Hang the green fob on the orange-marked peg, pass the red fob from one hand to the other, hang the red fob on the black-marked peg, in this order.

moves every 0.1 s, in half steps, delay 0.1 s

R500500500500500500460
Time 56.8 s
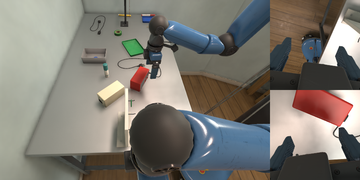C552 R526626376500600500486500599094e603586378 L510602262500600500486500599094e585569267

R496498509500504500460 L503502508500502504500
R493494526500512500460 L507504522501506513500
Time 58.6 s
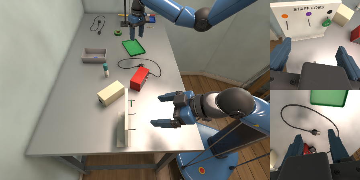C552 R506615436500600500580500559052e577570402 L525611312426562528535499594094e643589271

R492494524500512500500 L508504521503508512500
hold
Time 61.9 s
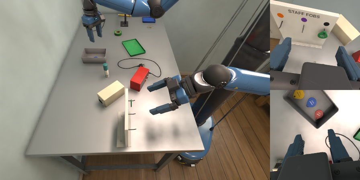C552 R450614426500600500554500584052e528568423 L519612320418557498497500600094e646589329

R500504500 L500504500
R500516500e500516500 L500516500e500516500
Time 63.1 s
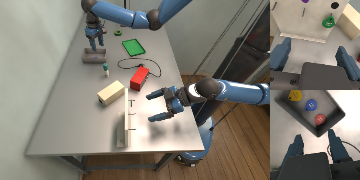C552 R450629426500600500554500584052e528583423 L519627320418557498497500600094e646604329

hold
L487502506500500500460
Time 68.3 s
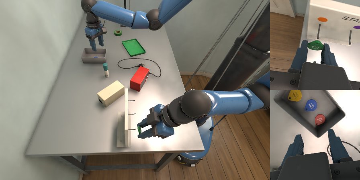C552 R450629426500600500554500584052e528583423 L510627296443582499496498600030e617600320

L497502499
L493504500
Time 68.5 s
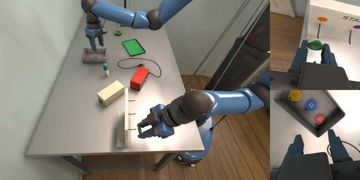C552 R450629426500600500554500584052e529583423 L510627296443582499496498600030e617600320

L491504501
L493504500499502503500
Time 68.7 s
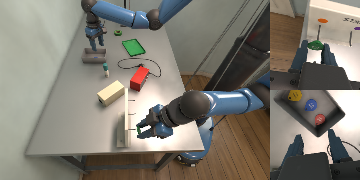C552 R450629426500600500554500584052e529583423 L509628296443582499496498600030e616600320

L493504500499502506500
L493504500501500509500
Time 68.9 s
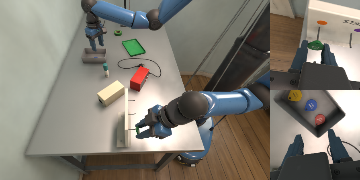C552 R450629426500600500554500584052e529583423 L508628296441581499497498600030e616600320

L488504500500500514500
L487504499499500517500
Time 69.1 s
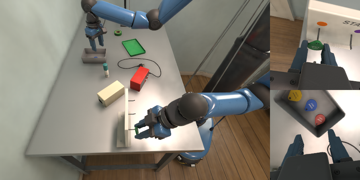C552 R450629426500600500554500584052e529583423 L507629296437578499497498600030e618600320

L487502499499500522500
L487502499499500524500
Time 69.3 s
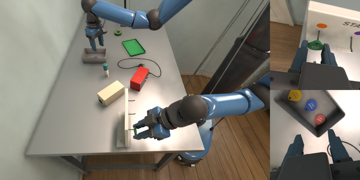C552 R450629426500600500554500584052e529583423 L505629295431573499497498600030e620601321

L487502501499498524500
L488500500499498522500
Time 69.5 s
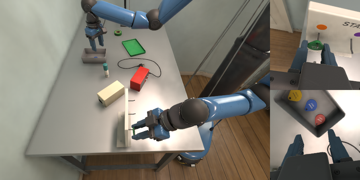C552 R450629426500600500554500584052e528583423 L504629295425566498496498600030e623602321

L494500499500500514500
hold
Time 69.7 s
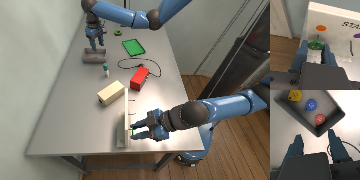C552 R450629426500600500554500584052e529583423 L503629295421562498497498600030e624602322

hold
L500500500502500499513
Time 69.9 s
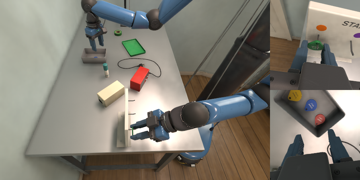C552 R450629426500600500554500584052e529583423 L503629295421561498497498600030e625602322

hold
hold
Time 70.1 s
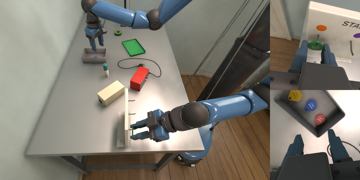C552 R450629426500600500554500584052e529583423 L503629295421561499497498600031e624602322

hold
R500502500500500500488 L503498501
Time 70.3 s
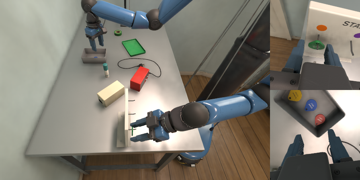C552 R450629426500600500554500584052e529583423 L503630295421561499497498600043e624602322

R499510506 L517498501
R499522513 L534500502
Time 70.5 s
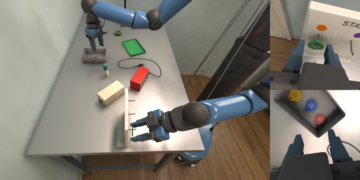C552 R449630426500600500554500584052e528583423 L504629295421562499497498600043e626602322

R500534519 L553500502
R499542522 L564498505
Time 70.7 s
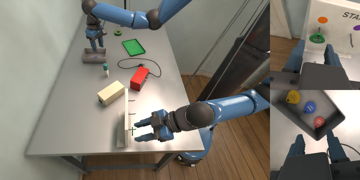C552 R449634428501600500554500584040e529583424 L510629296421561499497498600043e631603324

R499536517 L556500503
R499524513 L538500500
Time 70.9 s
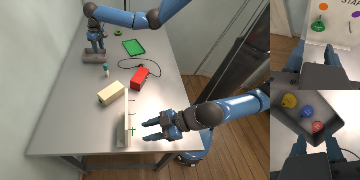C552 R449639430501600500554500584040e529583424 L517629296421561499497498600043e637604326

R499512506 L519500500
hold
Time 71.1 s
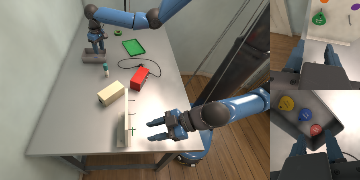C552 R449640431500600500554500584040e529583425 L519629296421561499497498600043e639604326

hold
hold
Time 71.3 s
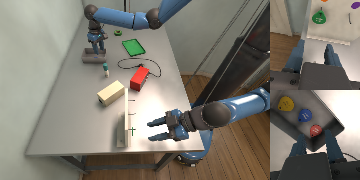C552 R449640431500600500554500584040e529583425 L519630296421561499497498600043e639604326

R499512503
R498526504
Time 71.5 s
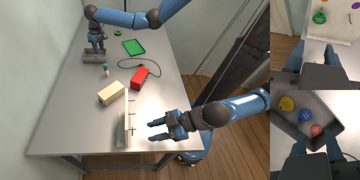C552 R449641431500600500554500584040e528583425 L519629296421561499497498600043e639604326

R499532503
R498534501
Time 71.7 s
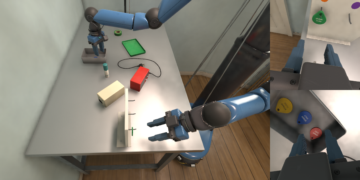C552 R449645432500600500554500584040e528583425 L519629296421561499497498600043e639604326

R500534500
R500530500
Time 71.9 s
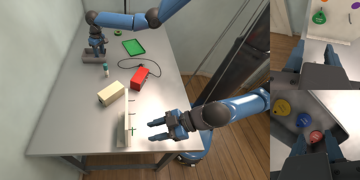C552 R449649432500600500554500584040e528582425 L519629296421561499497498600043e639604326

R502522499
R503512498
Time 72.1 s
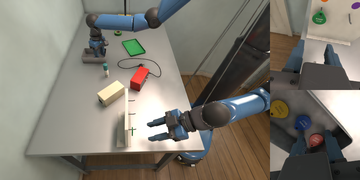C552 R449652432500600500554500584040e528582425 L519629296421561499497498600043e639604326

R504508495
R504506495
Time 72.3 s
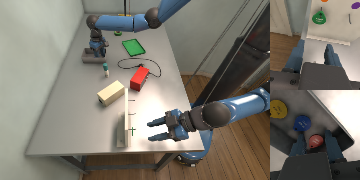C552 R449653431500600500554500584040e528583425 L519629296421561499497498600043e639604326

R502506496
R501508497
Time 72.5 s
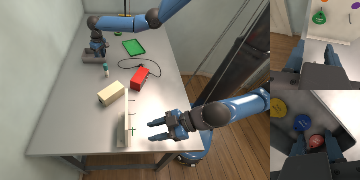C552 R449654431500600500554500584040e528583425 L519629296421561499497498600043e639604326

R502508499
R502508499
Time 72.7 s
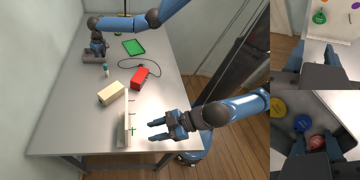C552 R450655431500600500554500584040e528583425 L519629296421561499497498600043e639604326

hold
hold
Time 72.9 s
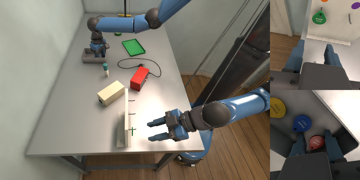C552 R450655431500600500554500584040e528583425 L519629296421561499497498600043e639604326

hold
R500502500500498500496
hold
